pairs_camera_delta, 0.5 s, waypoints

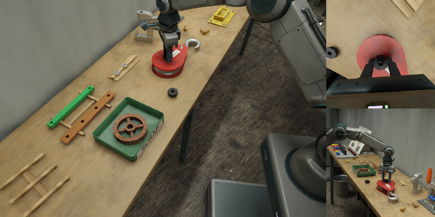R 19 -217 923, 0 64 77, -26 -75 61, 36. Camera 639, 1 -64 -77

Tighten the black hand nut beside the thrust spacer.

position x=-1 y=+1 z=+0 rotation rx=+0.6 ry=+2.1 rz=+2.4 grip=+14
